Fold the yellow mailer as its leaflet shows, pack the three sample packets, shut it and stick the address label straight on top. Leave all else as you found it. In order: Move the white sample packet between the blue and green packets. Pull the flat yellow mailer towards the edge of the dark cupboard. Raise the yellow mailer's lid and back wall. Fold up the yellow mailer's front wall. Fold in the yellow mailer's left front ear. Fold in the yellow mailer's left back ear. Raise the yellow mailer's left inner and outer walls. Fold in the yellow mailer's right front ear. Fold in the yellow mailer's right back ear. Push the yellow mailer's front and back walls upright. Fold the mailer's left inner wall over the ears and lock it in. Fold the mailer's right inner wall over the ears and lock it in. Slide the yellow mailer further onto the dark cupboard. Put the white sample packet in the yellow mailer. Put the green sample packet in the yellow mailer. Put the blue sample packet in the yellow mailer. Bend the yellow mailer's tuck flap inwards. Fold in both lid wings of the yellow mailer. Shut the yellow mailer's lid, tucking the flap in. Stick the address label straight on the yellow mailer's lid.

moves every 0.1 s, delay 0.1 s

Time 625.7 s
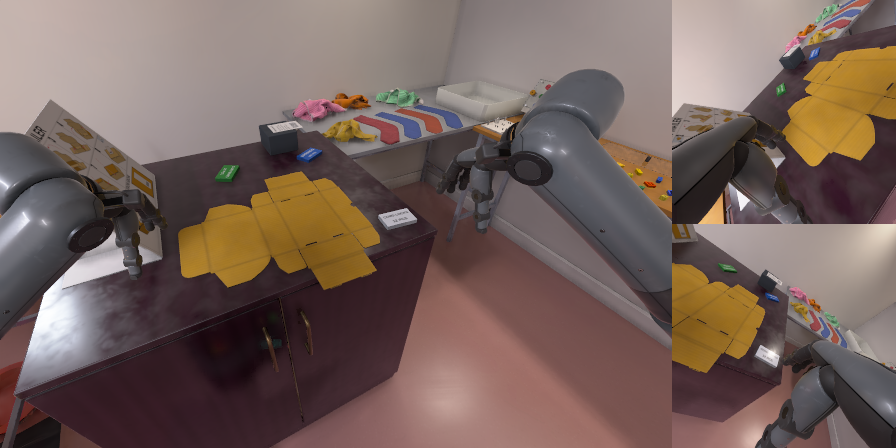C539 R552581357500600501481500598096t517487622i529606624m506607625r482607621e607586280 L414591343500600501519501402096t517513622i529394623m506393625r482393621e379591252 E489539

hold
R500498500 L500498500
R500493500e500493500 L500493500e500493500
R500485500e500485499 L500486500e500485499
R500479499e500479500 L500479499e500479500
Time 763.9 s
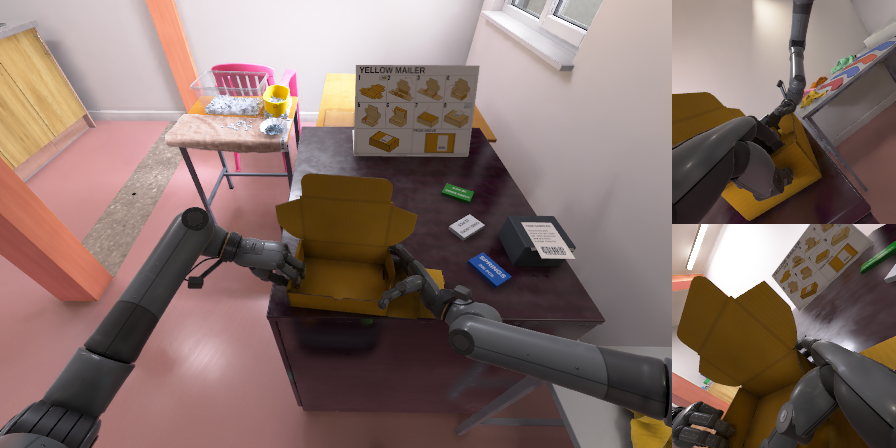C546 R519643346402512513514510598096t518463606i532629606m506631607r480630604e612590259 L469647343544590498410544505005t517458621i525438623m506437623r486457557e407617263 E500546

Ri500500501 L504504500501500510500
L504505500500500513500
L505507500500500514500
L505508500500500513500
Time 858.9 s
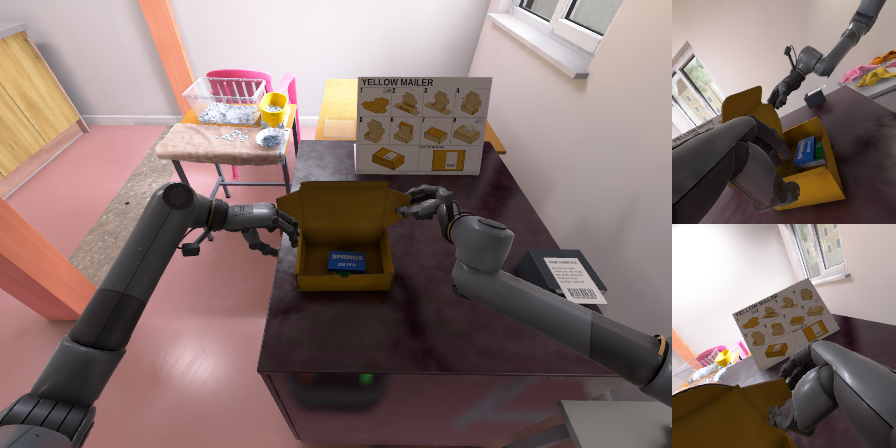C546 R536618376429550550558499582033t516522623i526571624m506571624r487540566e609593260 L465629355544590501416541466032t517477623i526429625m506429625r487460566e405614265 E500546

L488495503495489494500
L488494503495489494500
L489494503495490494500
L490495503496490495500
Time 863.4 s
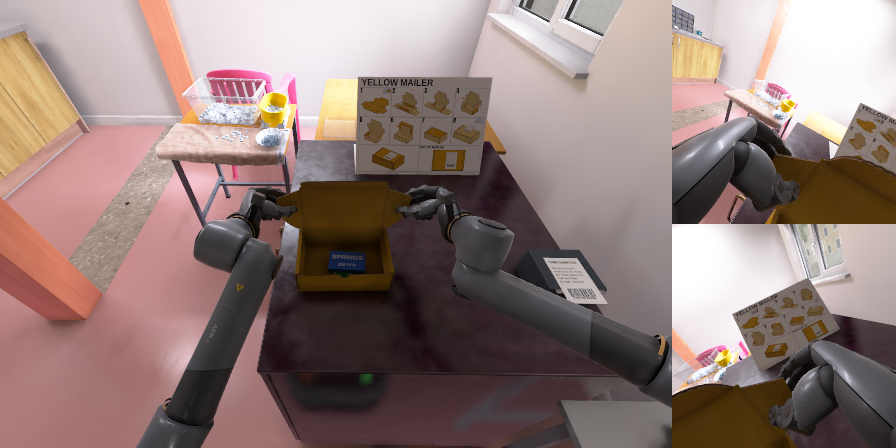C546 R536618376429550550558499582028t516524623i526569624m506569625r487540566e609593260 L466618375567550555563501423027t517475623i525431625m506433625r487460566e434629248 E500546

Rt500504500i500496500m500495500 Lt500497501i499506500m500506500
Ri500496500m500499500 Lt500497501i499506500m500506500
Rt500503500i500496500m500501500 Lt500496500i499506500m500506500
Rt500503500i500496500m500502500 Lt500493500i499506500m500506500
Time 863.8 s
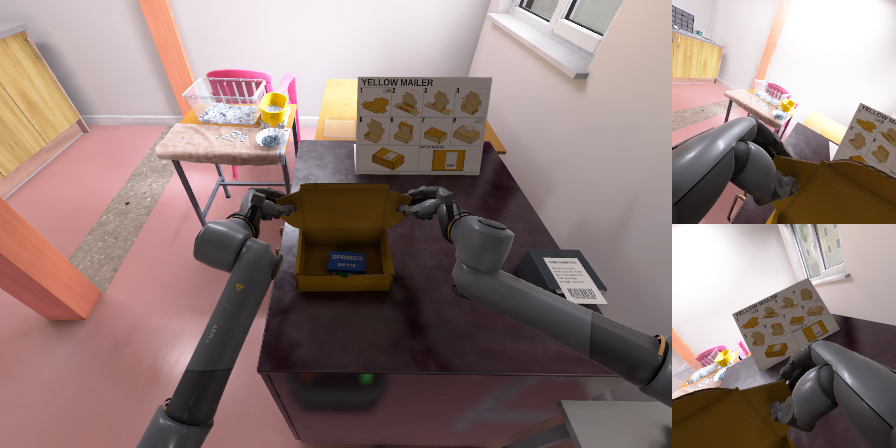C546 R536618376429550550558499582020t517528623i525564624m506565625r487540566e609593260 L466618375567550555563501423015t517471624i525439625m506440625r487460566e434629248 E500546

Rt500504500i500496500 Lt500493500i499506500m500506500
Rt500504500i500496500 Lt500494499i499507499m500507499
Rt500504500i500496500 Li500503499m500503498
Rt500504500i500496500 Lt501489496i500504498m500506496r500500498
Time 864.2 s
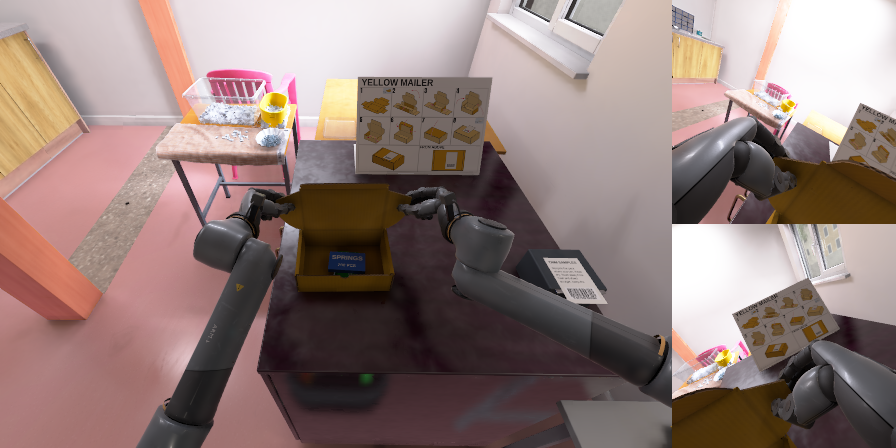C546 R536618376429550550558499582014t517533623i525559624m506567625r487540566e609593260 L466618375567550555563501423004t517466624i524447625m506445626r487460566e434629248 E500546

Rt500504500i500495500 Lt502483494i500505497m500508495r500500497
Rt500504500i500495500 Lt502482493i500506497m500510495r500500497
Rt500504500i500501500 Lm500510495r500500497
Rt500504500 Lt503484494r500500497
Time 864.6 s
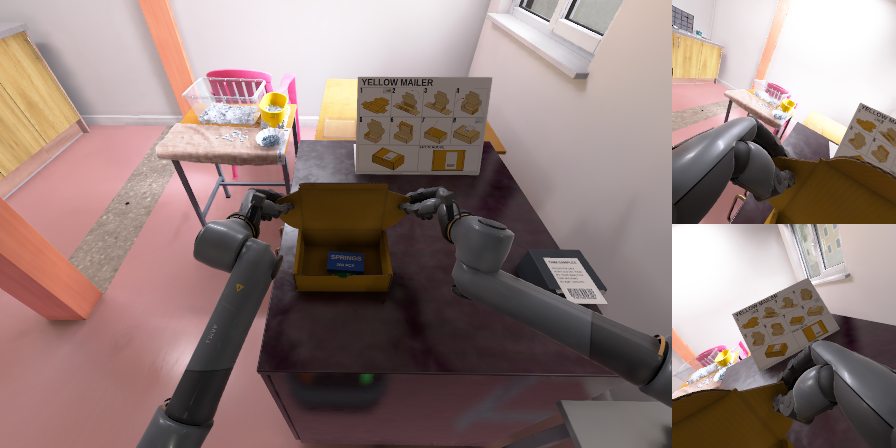C546 R536618376429550550558499582007t517537624i524555625m506567625r487540566e609593260 L466618375567550555563501423000t516463623i524448623m506445625r487460563e434629247 E500546

Rt501504499i500495499m500497499 Lr500500497
Rt501510496i499491498m500493498r500500497 Lr500500497
Rt502515493i499488496m500491497
Ri499490496r500500497 Lr500499498
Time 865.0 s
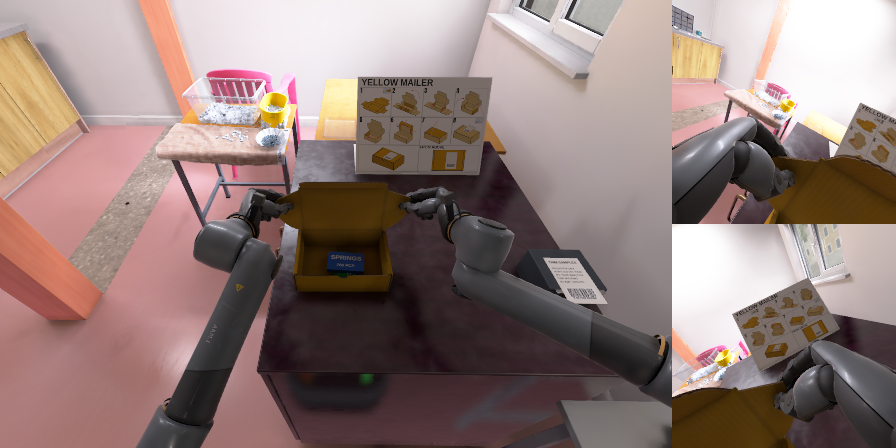C546 R536618376429550550558499582002t517540623i524555625m506562623r487540565e609593260 L466618375567550555563501422000t516463623i524448623m506445625r487460560e434629248 E500546

Rt502516494i499490496m500495498r500500497
Rr500500497
Rr500500497 Li500506498r500499498
Rr500500497
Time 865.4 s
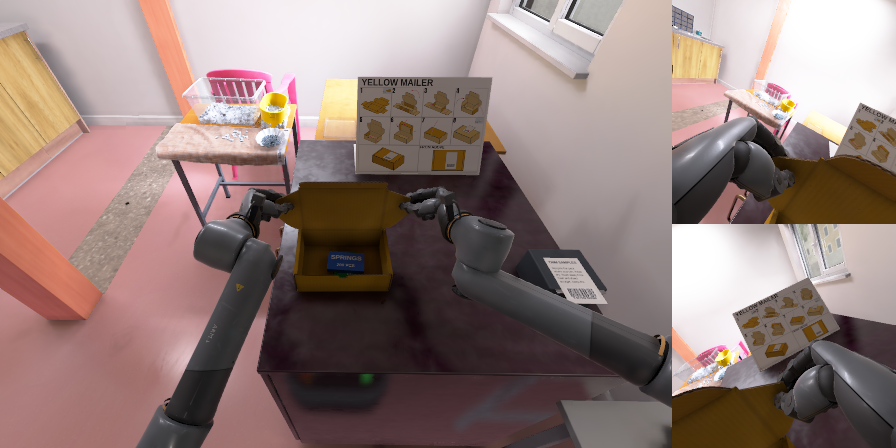C546 R536618375429550550558500582000t516540623i524554625m506561623r487540561e609593260 L466618375567550555563501422000t516463623i524448623m506445625r487459558e434629248 E500546

R499500497500504499500 L501500496500496500500e506501496
R497501491500511499500 L503501490500489500500e514503489
R495501485500515500500t503515494r500501498 L506501486500485499500e518503485
R493501484500516500500 L508501484500485499500e517502486
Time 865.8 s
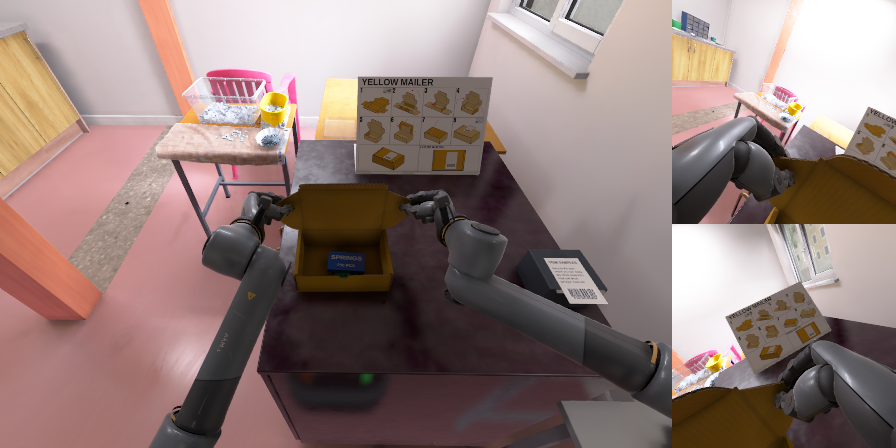C546 R535618373435550557566499575000t516541623i524554625m506561623r487540559e608595259 L466618373560550562571501430000t516463623i524449623m506445625r487458556e436630245 E500546

R490502485500514500500 L512501485500486500500e514501489
R485502486500512500500i499489496r500502499 L515501486500487500500e511500493
R482502487500511500500 L518502487500489499500e507500496
R480503488500510501500t503511496i499487495 L520503489500490499500t503486495i499508496r500499500e504500500
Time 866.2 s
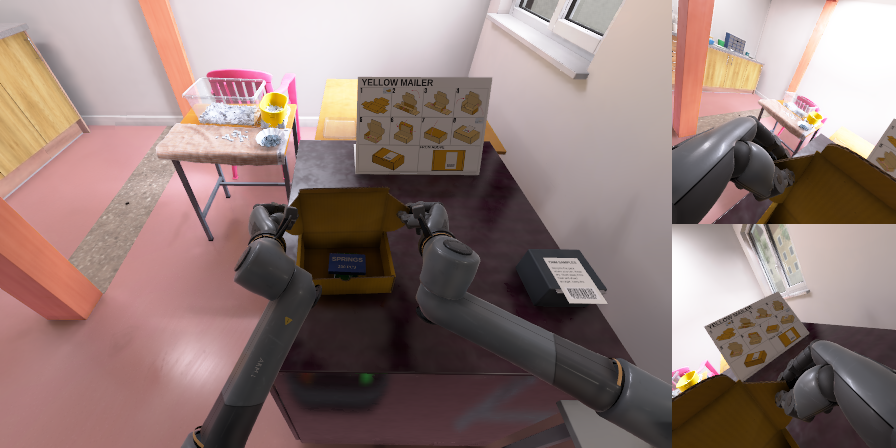C546 R532618367449550570580499559000t516543622i524556625m506561623r487542556e602603258 L470619367546550574584501446000t517461622i524447624m506447624r487458556e442630240 E500546

R480504489500508500500 L519504489500492500500t502486495i499510496m500506497e500500503
R481506490501506500500 L518506490501494500500t501486495i499509497m500506498e494500503
R485508489501503500500 L514510489501497500500e488500502
R490512487501500500500 L510514487500499501500e482500499
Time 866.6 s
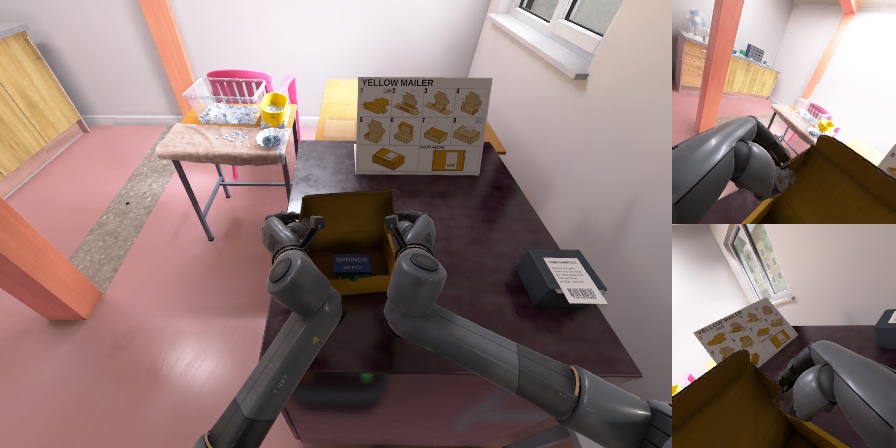C546 R526620363459549577587498549001t519540623i524558626m506557621r486543556e594611260 L475619362536548580591502458000t518462623i524445624m506447624r486457556e442630241 E500546

R494514486 L508517486500500501500e479500498
R496516487500498499500e497509482 L505519487e477499497
R498516489500497499500e497510479 L502520489499502500500t500488495i499511495m500508495e480499495
R500516491500497500500e500506479 L499520490499501500500e486499491
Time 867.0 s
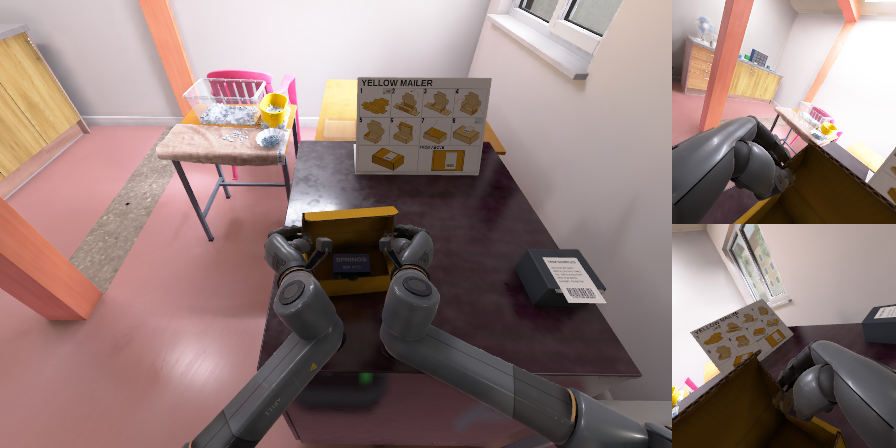C546 R526625357460548578588496547002t518540623i525559626m506557621r486543556e592614255 L476624356534546582592504460000t518461623i524444625m506446625r486457556e433630240 E500546

R501513494500497500500e501504484 L499517492i499514494
R499508497t500514495 L499512496
hold
L498506500498501500500t499486495i499512495m500506497
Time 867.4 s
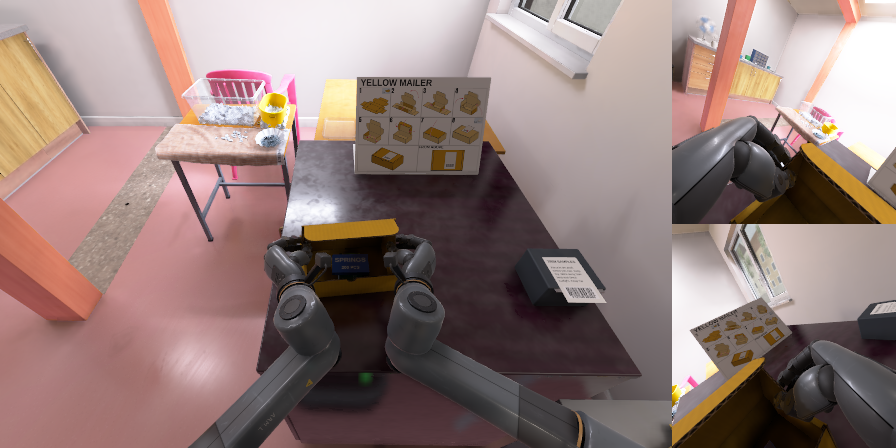C546 R527628354459547578587496549001t517540623i524558626m506557621r486543556e592616248 L475627353533546582592505460000t519463623i524445624m506447624r486457556e429630237 E500546

R496503501
R495503501 L500506500
R494503501 L501505501
R494502501 L503505501
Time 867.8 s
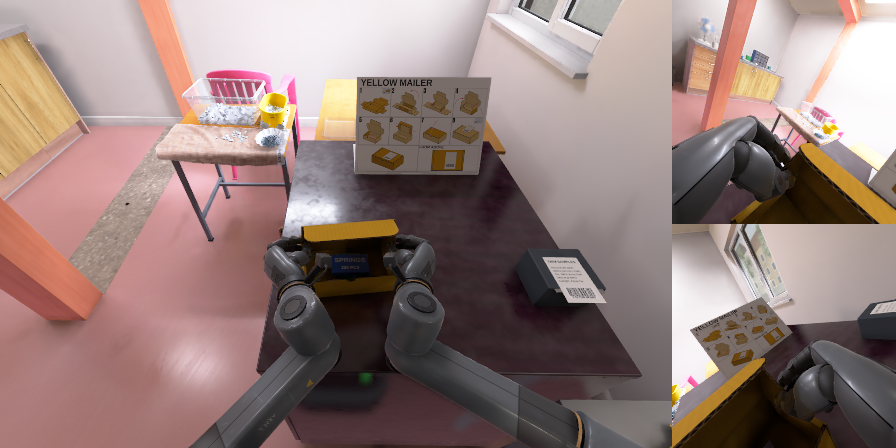C546 R527628354459547578587496549001t517540623i524558626m506557621r486543556e592616248 L475627353533546583592505461000t518463623i524445624m506447624r486457556e429630237 E500546

R493502501 L504505501
R493502501 L504505501
hold
hold
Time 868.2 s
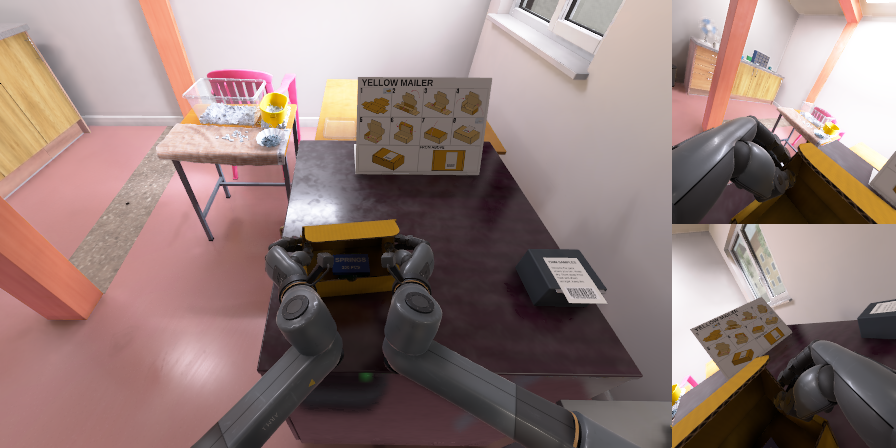C546 R526628354459547578587496548001t517540623i525559626m506557621r486543556e592616248 L476628353532546583592505461000t518463622i524445624m506447624r486457556e430630237 E500546

R497497505499496500500 L504500503498500500500e500499507
R499492508499494500500 L505495505498499499500t498486496i499512496m500506498e502499513
R498490509498494500500 L505492507498499499500t498487496i499513495e502499515
R497489508 L505491508498499499500e501499517
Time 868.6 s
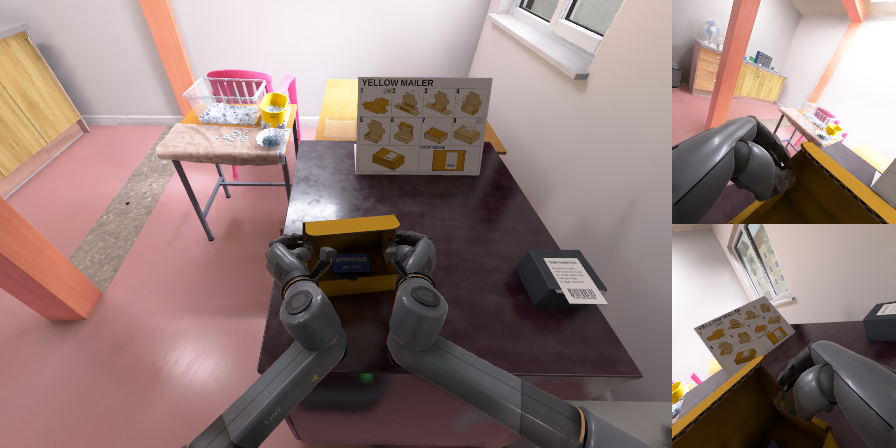C546 R527626356457548576586496551001t517540623i525559626m506557621r486543556e593615249 L476626354530547583593504464000t518462623i524444625m506446624r486457556e431630239 E500546

R494488509499497501500 L506490509i499515494e498497520
R492488510499497501500t500512495i499482493 L506490511499501499500e495496522
R489490510 L506492511499502499500e498496519
R489493507 L507494509i499513494
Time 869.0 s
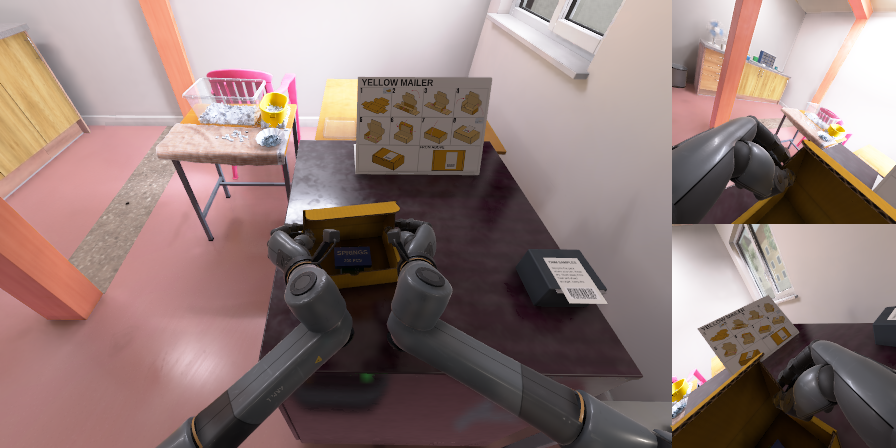C546 R526621360455549575585498553002t518540623i525560626m506557621r486543556e593614253 L477621358529549582594502466000t517461623i524444625m506446624r486457556e430629248 E500546

R491496503 L507496505
R492499500499497501500
L506499500
R493500499500497500500
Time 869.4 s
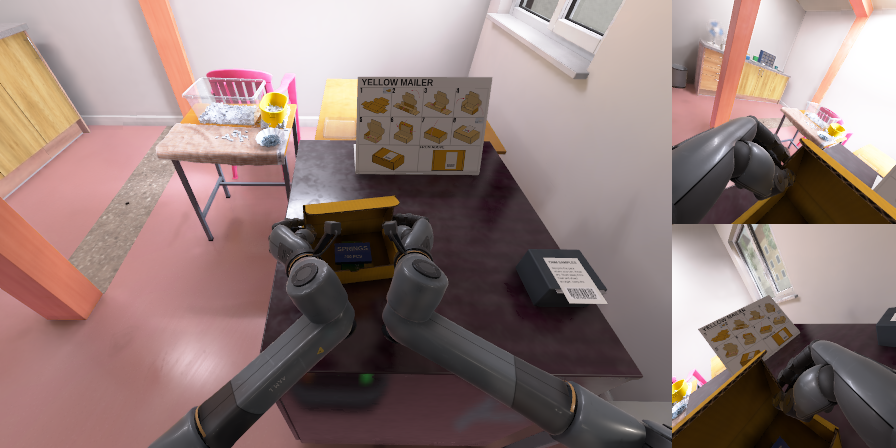C546 R525620361455549575585499552003t518539623i525562627m506556621r486543556e591614255 L477620359529549582594502466000t517461623i524443625m506446625r486457556e431628250 E500546

R493500500
R494500500
R496502501 L506501502500501499500e499499505
R498504502500496500500 L506502503501499499500e498498509
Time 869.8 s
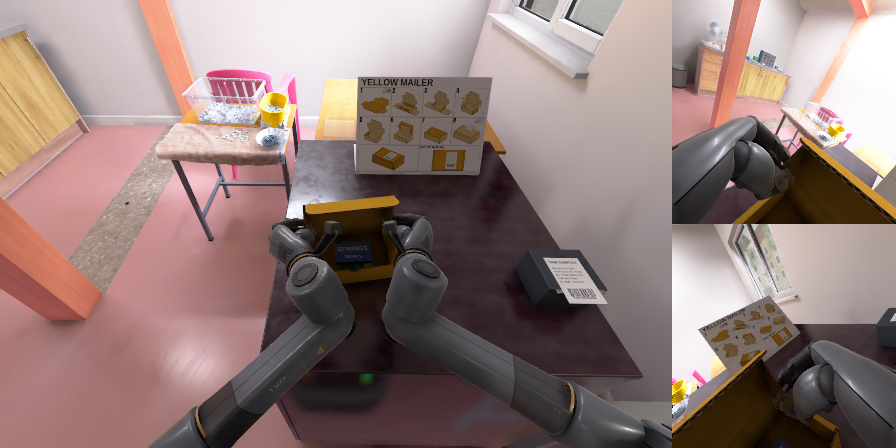C546 R525620361456549575585498552003t518539623i525561627m506556621r486543556e591614255 L477621359528549582594502466000t517461623i524443625m506446625r486457556e431628250 E500546

R499505504 L506503504501499500500t498489496i499515494e497497510
R499506504501496500500t499512495 L505504504501499500500i499517493e498497510
R500505503 L504504504501498500500e500498507
R500505502 L503504502501498500500
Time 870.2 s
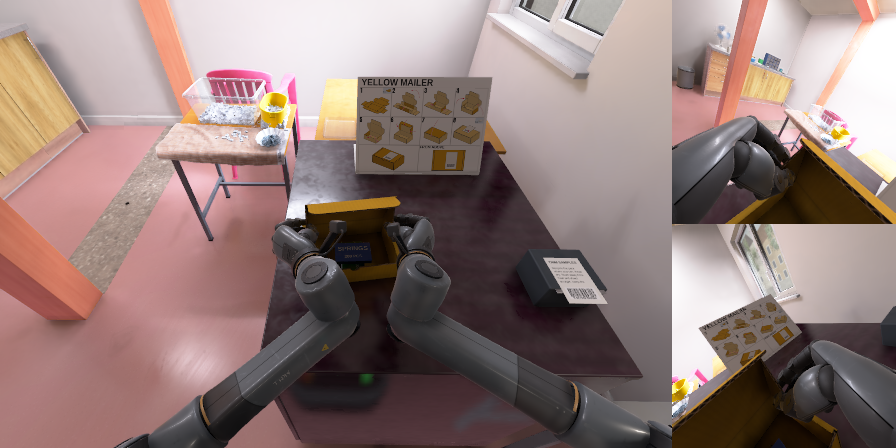C546 R526622363454549574584497554003t518540623i525561626m506556621r486543556e592614255 L478622361524549584596502471000t517461623i524444624m506447624r486457556e430627254 E500546

R498505497 L503504498
R496506491501499500500 L502505494500502500500
R494506488 L501505491500503500500
R494506487500500500500 L501505490501503500500e497503486
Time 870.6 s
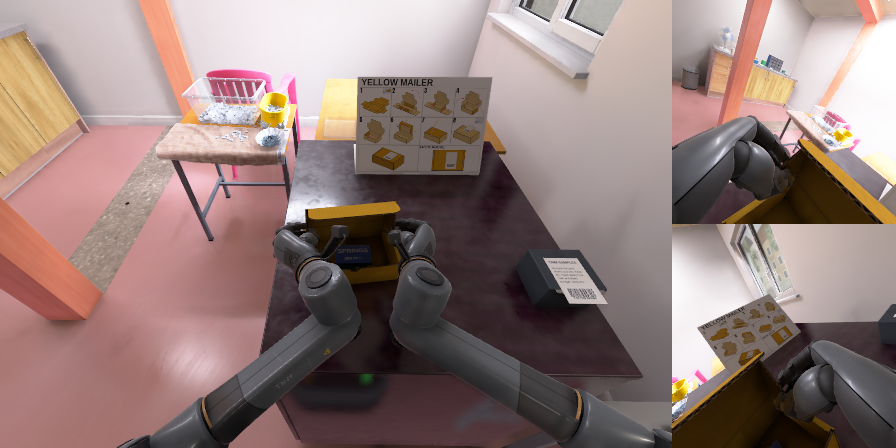C546 R527625361455548575585497553002t517540623i525561626m506557621r486543556e593614253 L478624359523548584596503472000t517462623i524445624m506447624r486457556e430627254 E500546

R495506488500500500500 L501505491501503500500e498503486
R495506489 L501505492501503500500
R495507490500499499500 L501505493
R495507490501500499500e501501496 L500505493500503500500
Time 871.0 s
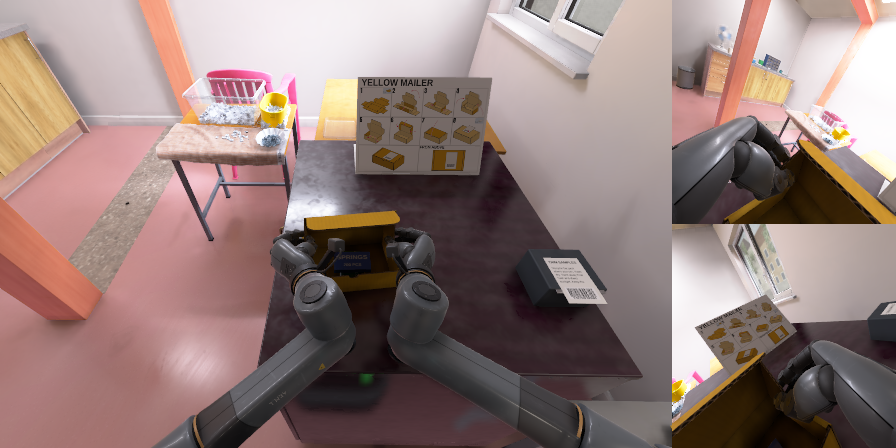C546 R527627356456548576586496552002t517540623i525561626m506556621r486543556e592615249 L477626356525547585595504470000t517462623i524445624m506447624r486457556e429628249 E500546

R496506492 L500505495i499514494m500505498
R497506495 L501505496
R498506496 L501505496500501500500
R498506496 L501505497
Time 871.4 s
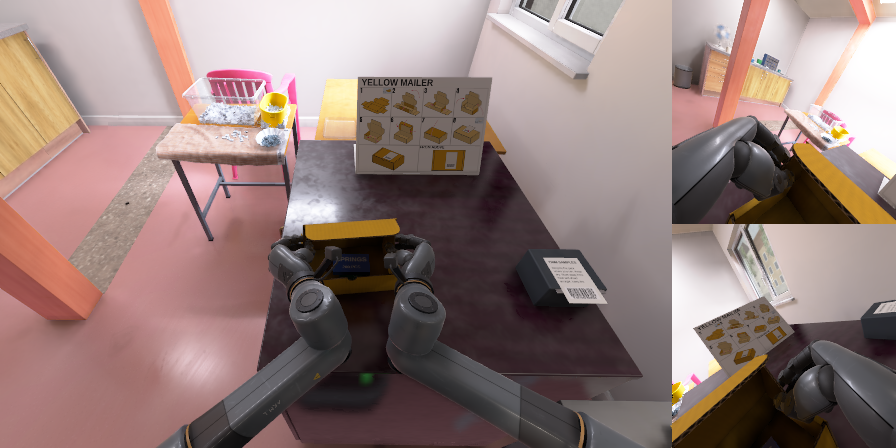C546 R527629354457547577586495550002t516540623i525560626m506556621r486543556e593616248 L477627354526547584595504469000t516462623i524445624m506447625r486457556e427628246 E500546

L501504498
hold
L501502500
hold
Rt501509497i499486495 Lt500490497i499511496m500504498
R497502499499497500500t500503499i500495499 L502502500499497500500t500492498i499509497m500502499
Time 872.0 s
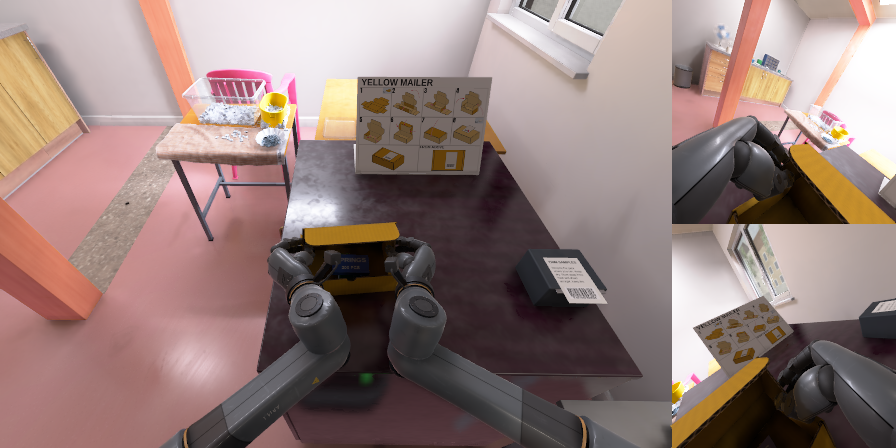C546 R527629353457547577586495551002t516539623i525559626m506556621r486543556e593616247 L476628353526546585595504469000t516462623i524445624m506447625r486457556e426628245 E500546

R497502498499496500500t500499500i500501500m500501500 L502502500499493500500t500494498i499508497m500501499
R498501497499495500500t500499500i500501500m500502500 L503501501499494501500t500495498i499506497
R499500497499495500500t500499499i500501499m500503500e503499492 L502501501i500505498m500500499
R499500498500495500500t500498500i500500499m500503500 L501501501500500500500t500496499
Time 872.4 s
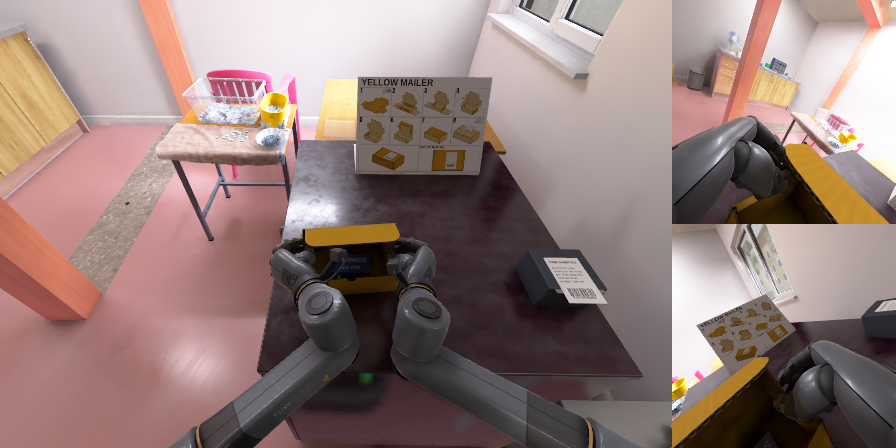C546 R526629352454547575584496554006t516538623i525563627m506557621r486543556e595614246 L477628353519547586597504476000t516463623i524446624m506447625r486457556e430629246 E500546

R499500496500495500500t500493500i500504499m500506501r500499502e503499490 Lt500497499i500504499
R501498493500496500500t500487501i501510498m500513502r500499505e504498489 Lm500501500r500500501
R502496489500497500500t501488501i501509498m500512503r500498506 Lr500501501
R503493481i501506498m500507502r500498506 Lt500498499r500501502
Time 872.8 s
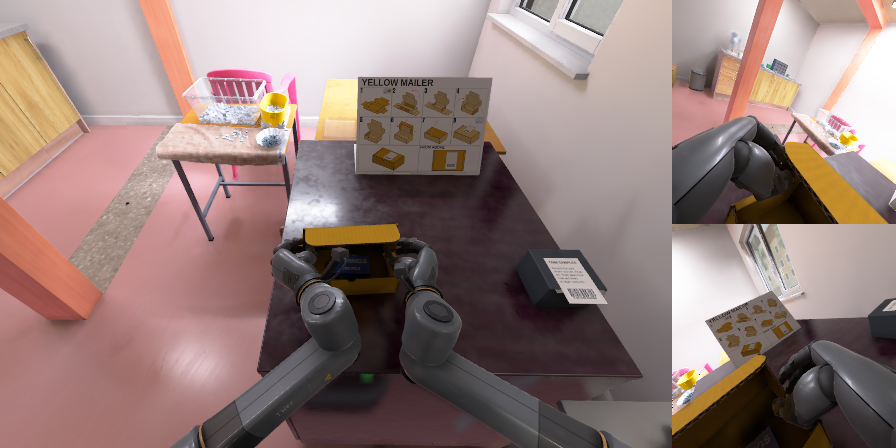C546 R526629350449547572580496559020t516531623i526570626m506565622r487542559e596614241 L477628353519546587597504476001t516463623i524445624m506446624r486457556e431629246 E500546

R505492473500498500500t501496500i500500499m500501501r500499505
R506491469500498500500t500498500i500497500m500499500r500500504e516486476
R506491470500498500500e511489474
R503495482e504495481 Lt500497500
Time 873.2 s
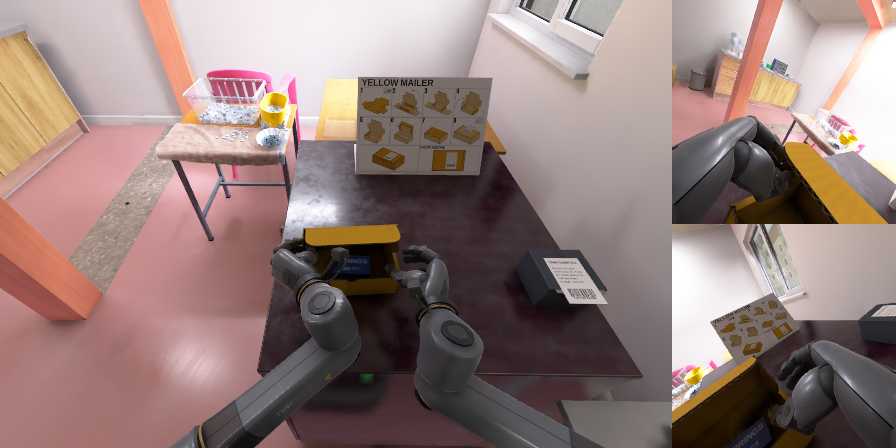C546 R528626339447547570578495562033t517523624i526574624m506572624r487540566e601610233 L477628353519546586597504476001t517463623i524446624m506446624r487458558e431629246 E500546

R501498495i500499501e500499493 Lr500500501
Lt500498500m500502499
Ri500499500
L500501500
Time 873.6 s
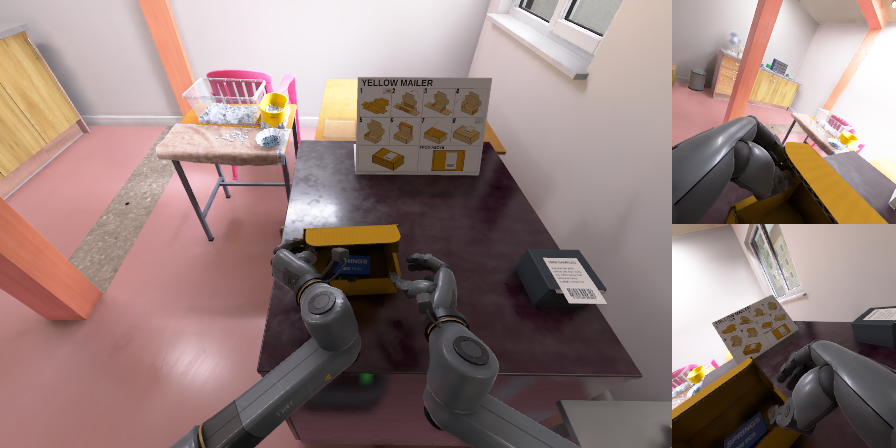C546 R529624334446548570578496563032t517523624i526572625m506571624r487540567e602609228 L477628353519547586597504476001t517464623i524446624m506447624r487458559e431629246 E500546

hold
R505497502500498496500
R515490507500495490500
R520486509500493487500
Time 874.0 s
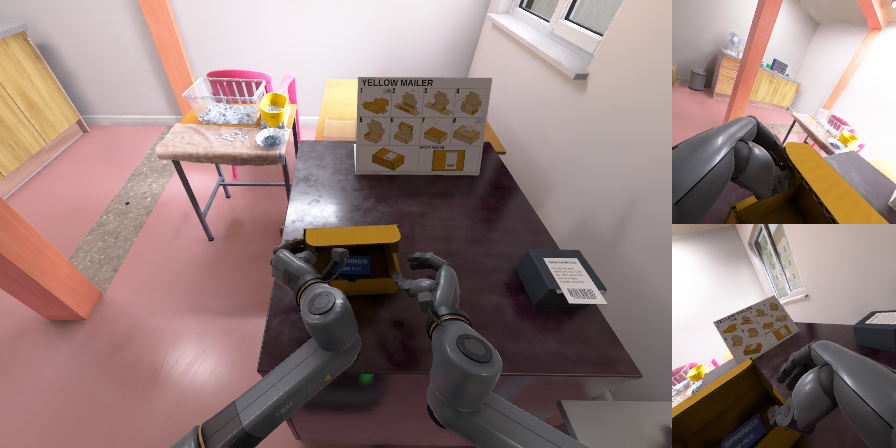C546 R531624335447550569576492564032t517523624i526571624m506571624r487540567e603608228 L477628353519547586597504476001t517464624i524446624m506447624r487458559e431629246 E500546

R520486509499492487500 Lt500496499i500504499
R515485509499492487500e522469513
R509484509499492486500
R503483509499492485500
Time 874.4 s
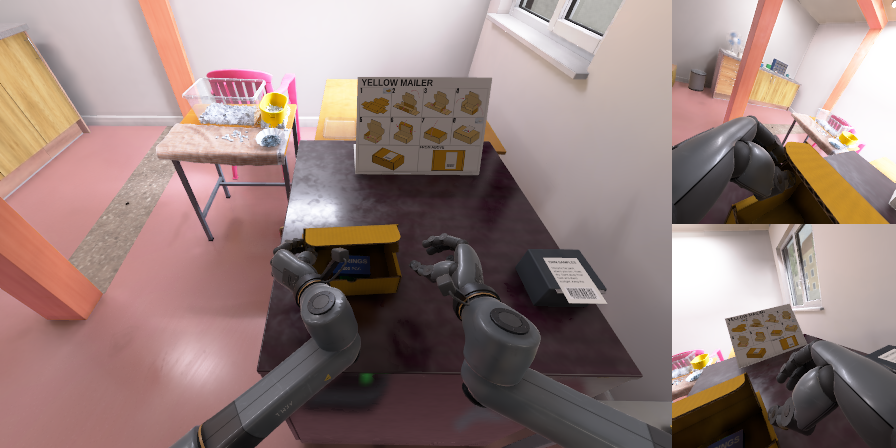C546 R538617339451561562565478573032t517523624i526571624m506571624r487540567e613595232 L477628353519547586597504476000t517464624i524446624m506447624r487458559e430629246 E500546

R497482508499492484500
R493481508499492484500
R489481507499491485500
R486482507499491485500e501487527
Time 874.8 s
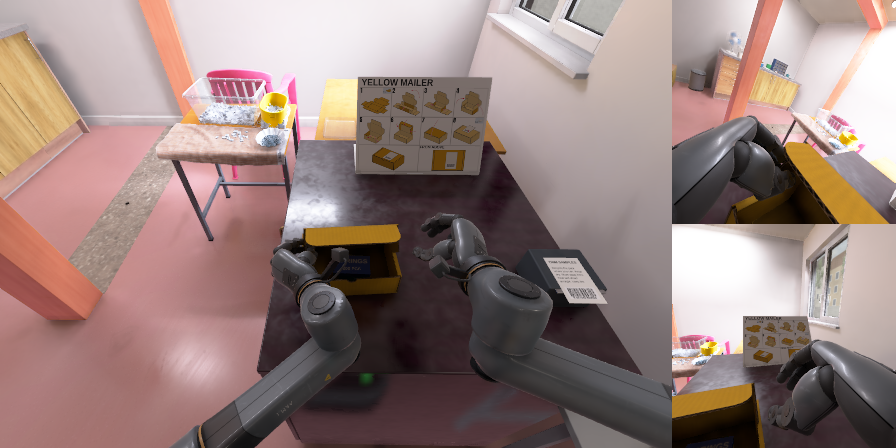C546 R537609342460573555548466581032t517523624i526571624m506571624r487540567e617586241 L477628353519547586597504476000t517464624i524446624m506447624r487458559e430629246 E500546

R484483507499492485500e499490529
R483485508499492485500e495494530
R480488507499491485500e492498530
R478491507500492486500e489501531
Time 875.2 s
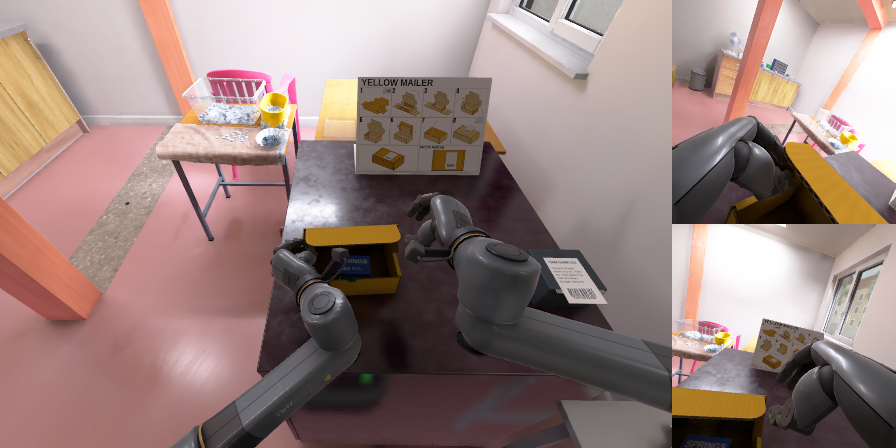C546 R530603345471582549528458586032t517523624i526571624m506571624r487540567e616582254 L477628353519547586597504476000t517464624i524446624m506447624r487458559e431629246 E500546

R477494507500493487500
R475496507499492487500
R472497507499492486500
R472498506499492486500
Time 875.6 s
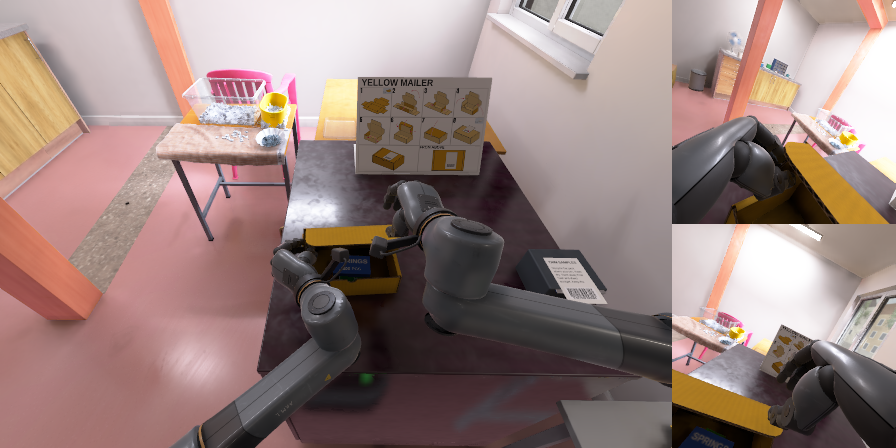C546 R520601348484587546508455589032t517523624i526571624m506571624r487540567e610583268 L477628353519547586597504476000t517464624i524446624m506447624r487458559e430629246 E500546

R475499505499493488500
R482503504499495491500
R489509502500497494500
R495514501500498497500e496502503
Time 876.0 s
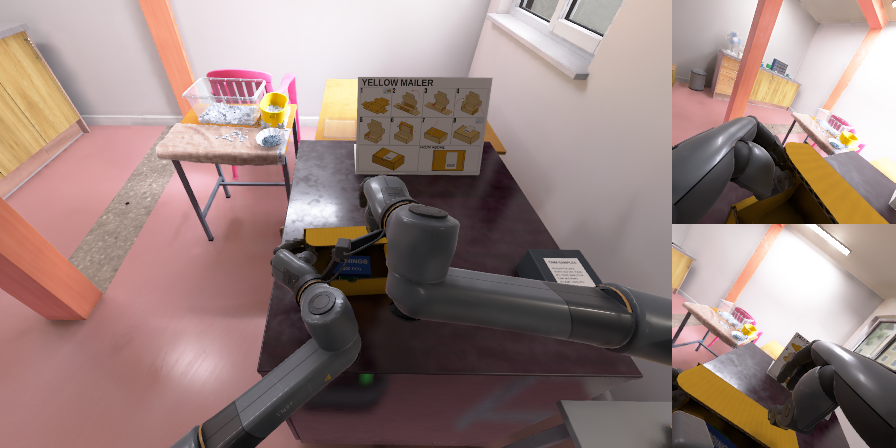C546 R511601350495590544493456590032t517523624i526571624m506571624r487540567e602585280 L477628353519547586597504476000t517464624i524446624m506447624r487458559e431629246 E500546

R498516501e500502499
R500513500
R500506500
hold
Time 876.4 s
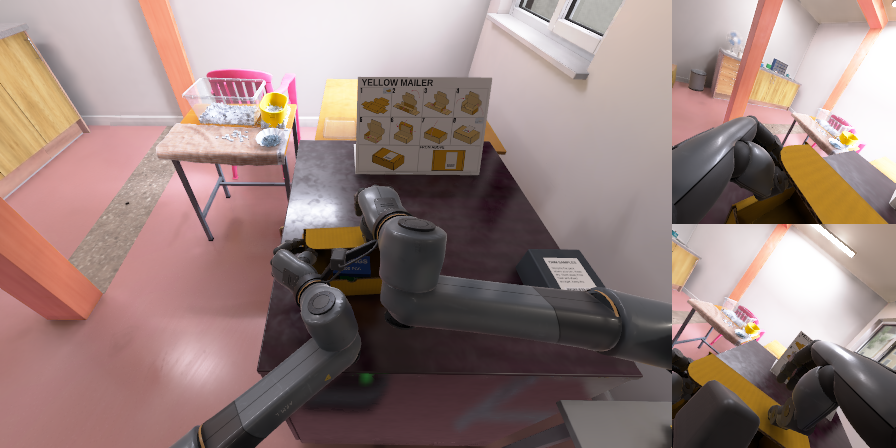C546 R510607350496590544491456589031t517523624i526571624m506571624r487540567e601586281 L477628353519547586597504476000t517464624i524446624m506447624r487458559e431629246 E500546

hold
Rt500499500 L500500500500503500500t500497499i500503499
L500500499500505500500t500499500i500501500m500501500
L500500498500506500500t500501500i500499500m500499500
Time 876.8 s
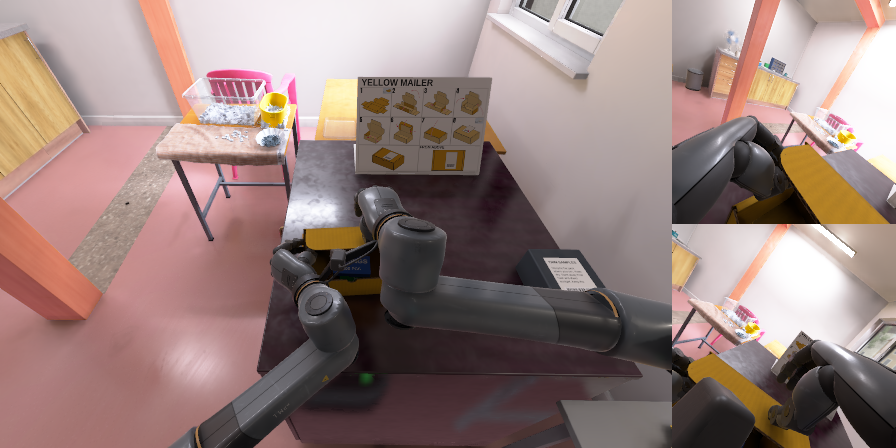C546 R510607350496590544491456589032t517523624i526571624m506571624r487540567e601586280 L477628353522547586596504473001t517464624i524446624m506447624r487458559e430629246 E500546

L500500497500506500500t500501500i500499500m500498500
L499500496500506500500t500502500i500499500m500498500
L499500496500506500500t500503500i500498500m500497500
L499499494500505500500t500506500i501494499m500493500r500500501
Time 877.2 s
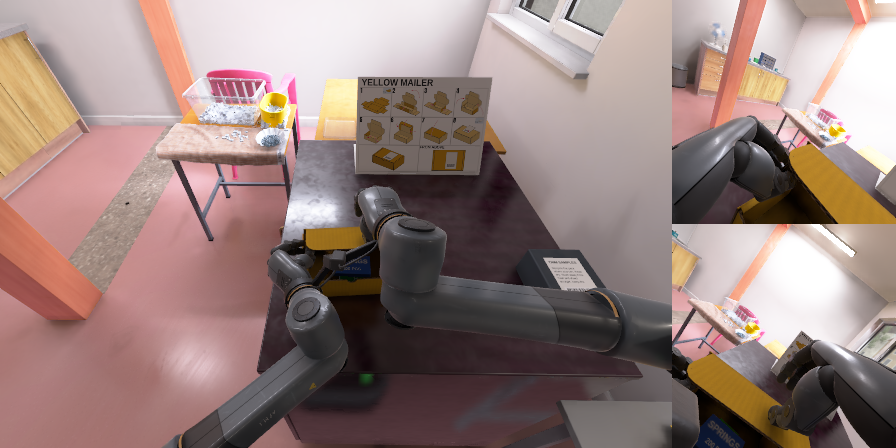C546 R510607350496590543491456589032t517523623i526571624m506571624r487540567e601586280 L477628351529547583594504465005t517466624i524443625m506445624r487458559e425628244 E500546

Rt500499500 L500497489500504500500t500510500i501488499m500487500r500501504e489498493
L500496480500503500500t500510500i501487500m500486501r500501505e488498487
L499495472500502500500r500501505e489498481
Rt500499500 L499494468500502500500e489498478
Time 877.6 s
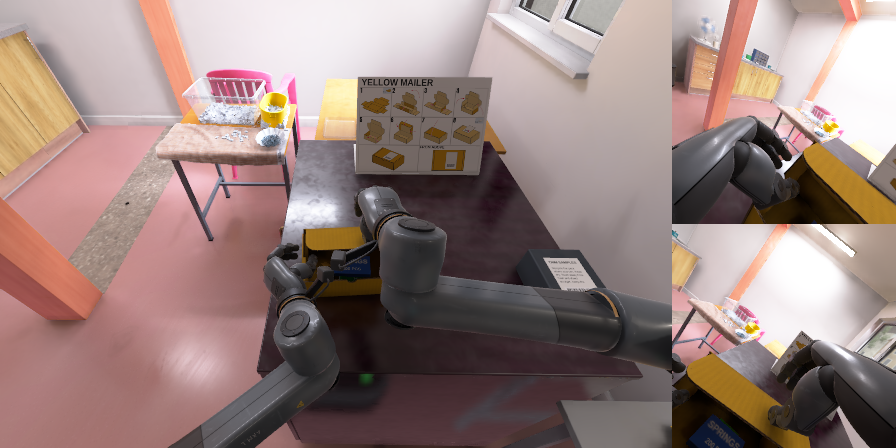C546 R510607350496590543491456590032t517523623i526571624m506571624r487540567e601586280 L477627344534547582591504460028t517476624i526431624m506431625r487459564e420628239 E500546

L499494470t500501500r500501502e490497479
L500496482500501500500
hold
L500501500
